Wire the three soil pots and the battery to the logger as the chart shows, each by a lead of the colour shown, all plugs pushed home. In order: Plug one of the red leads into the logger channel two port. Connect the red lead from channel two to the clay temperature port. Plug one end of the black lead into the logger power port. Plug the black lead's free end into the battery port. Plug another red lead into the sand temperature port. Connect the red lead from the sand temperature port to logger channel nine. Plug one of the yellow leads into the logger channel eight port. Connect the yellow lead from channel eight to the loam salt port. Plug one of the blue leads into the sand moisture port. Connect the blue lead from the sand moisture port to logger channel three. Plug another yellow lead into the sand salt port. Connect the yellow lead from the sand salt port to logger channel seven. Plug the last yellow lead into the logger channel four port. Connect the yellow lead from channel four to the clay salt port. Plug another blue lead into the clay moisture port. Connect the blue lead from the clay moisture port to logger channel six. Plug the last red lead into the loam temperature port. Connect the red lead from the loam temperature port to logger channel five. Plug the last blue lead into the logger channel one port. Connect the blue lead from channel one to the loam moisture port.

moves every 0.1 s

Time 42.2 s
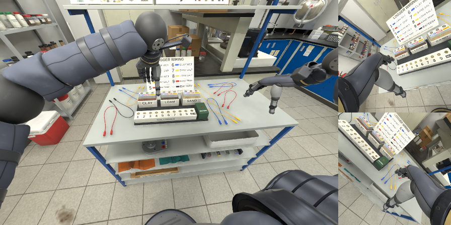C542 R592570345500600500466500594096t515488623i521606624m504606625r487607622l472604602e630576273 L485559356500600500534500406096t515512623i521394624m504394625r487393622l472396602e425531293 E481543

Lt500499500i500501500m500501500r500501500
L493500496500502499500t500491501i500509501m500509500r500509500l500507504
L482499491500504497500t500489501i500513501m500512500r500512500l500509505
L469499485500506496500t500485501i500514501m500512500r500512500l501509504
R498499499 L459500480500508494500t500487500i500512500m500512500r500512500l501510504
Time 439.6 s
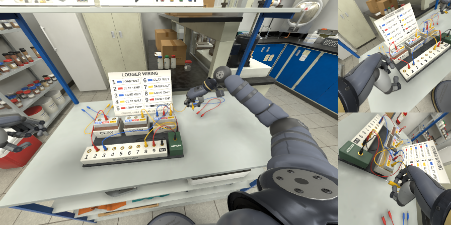C541 R532598375503599512401502510000t517536605i519556608m507545562r490542556l478542551e605578316 L389581305534594496487500401014t517473607i517432608m506457574r490459566l479461560e366550205 E478542

R472458494510503498500
R464464492512504497500
R457472491514504496500
R452479490516504496500
R450487490517505496500
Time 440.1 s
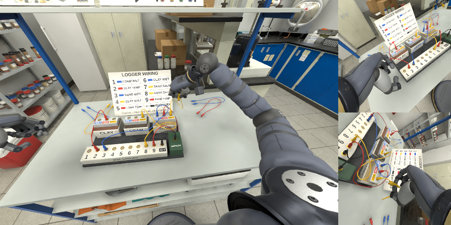C541 R510581371512592537402505519000t517536605i519556608m507545562r490542556l478542551e593575326 L389581305534594496487500401014t517473607i517432608m506457574r490459566l479461560e366550205 E478542

R449492490517505496500
R447497489517504496500
R447501489517505496500
R447504490517505495500
R449506490517504495500
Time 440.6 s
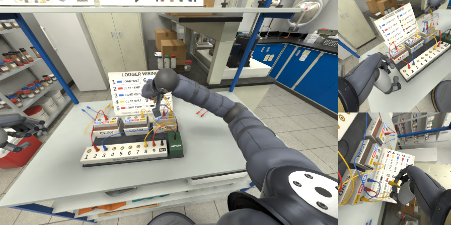C541 R483580367522577560404505529000t517536605i519556608m507545562r490542556l478542551e566576336 L389581305534594496487500401014t517473607i517432608m506457574r490459566l479461560e366550205 E478542

R457507491515504497500
R468507493511503498500e466501502
R483505497506501499500e483498501
hold
R501500500
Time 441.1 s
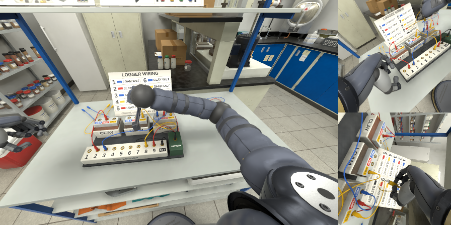C541 R469582364528564571406503534000t517536605i519556608m507545562r490542556l478542551e552577337 L389581305534594496487500401014t517473607i517432608m506457574r490459566l479461560e366550205 E478542

hold
Ri504483488r500501499
hold
B492500500
Rt503516492 B477500500
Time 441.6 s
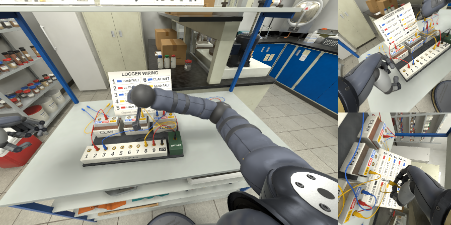C541 R469583364527565571406503534000t517536605i519556608m507545562r490543556l478542551e552577336 L389582304534594496487500401014t517473607i517432608m506457574r490459566l479461560e367550204 E478542

B463500500
B454500500
B450500499
B454500499
B465500500
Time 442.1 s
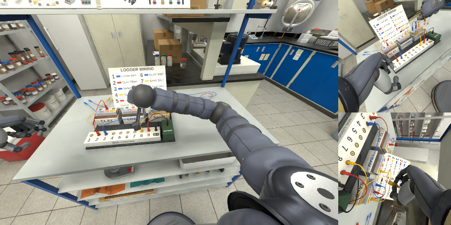C541 R469582365527564572406502534000t517536606i519556608m507545562r490543556l478542551e550577340 L389581305534594497487501401014t517473607i517432608m506457574r490459566l479461560e364550208 E478542

B481500500
hold
hold
hold
hold
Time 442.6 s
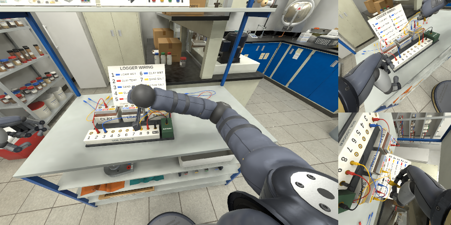C541 R469583364527565571406503534000t517536606i519556608m507545562r490543556l478542551e552577336 L389582305534594496487500401014t517473607i517432608m506457574r490459566l479461560e366550204 E478542

hold
hold
hold
hold
hold
